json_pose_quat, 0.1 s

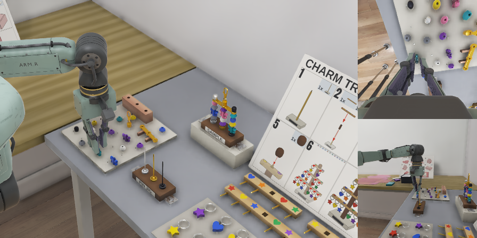R 617 84 49, 0 0 -100, 90 -43 0, 13. Base. Camera -168 -657 935, 67 43 -61, 56 -83 2
{"arm": {"position": [0.617, 0.084, 0.049], "rotation": [0.000, -0.847, -0.532, 0.001], "gripper": 0.013}, "base": [0.000, 0.000, 0.000]}

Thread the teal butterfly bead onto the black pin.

{"arm": {"position": [0.617, 0.084, 0.043]}}
